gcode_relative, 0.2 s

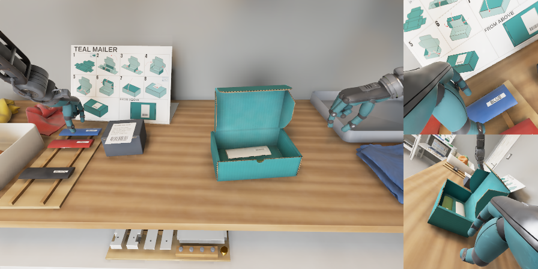R -137 -254 126, 14 21 -97, 55 79 26, 14, tips 15 27 124, 15 67 125, 7 43 74, -10 40 66. L 334 447 57, -1 -1 -100, -91 41 0, 36, tips 15 -12 125, 15 -82 125, 6 -44 74, -10 -40 66. Base. Camera -486 324 471, 76 -33 -55, -41 -91 -1

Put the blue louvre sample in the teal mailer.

T1 G91 G1 X0.0 Y0.0 Z0.0 A0.0 B0.0 C0.0 S13.9
T2 G91 G1 X-0.7 Y0.1 Z-1.0
